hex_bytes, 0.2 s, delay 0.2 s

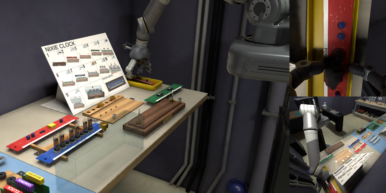R -40 502 1585, -19 98 9, 48 1 88, 46, tips 0 -37 160, 30 115 165, 0 32 161, -30 111 168. Base. Camera 541, 1 36 93, 100 -3 0

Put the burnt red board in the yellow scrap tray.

800800800800800800A2480080C7E48008357CF80081582080086C7AF800800800
